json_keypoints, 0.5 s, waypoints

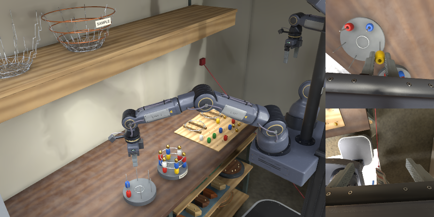R 279 -375 378, 0 0 -100, 0 -100 0, 110. L 445 683 143, 0 0 -100, 80 -60 0, 19. Base. Camera -429 1287 993, 65 -59 -48, -69 -73 -4
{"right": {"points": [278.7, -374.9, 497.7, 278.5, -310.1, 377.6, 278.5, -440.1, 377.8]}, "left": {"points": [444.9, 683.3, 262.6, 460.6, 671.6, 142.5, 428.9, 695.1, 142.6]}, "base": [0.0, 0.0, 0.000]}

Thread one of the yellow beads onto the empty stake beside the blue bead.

{"right": {"points": [278.6, -374.9, 497.7, 278.4, -310.1, 377.6, 278.5, -440.1, 377.9]}, "left": {"points": [444.3, 680.1, 262.9, 456.3, 671.1, 142.9, 432.0, 689.1, 142.9]}, "base": [0.0, 0.1, 0.000]}
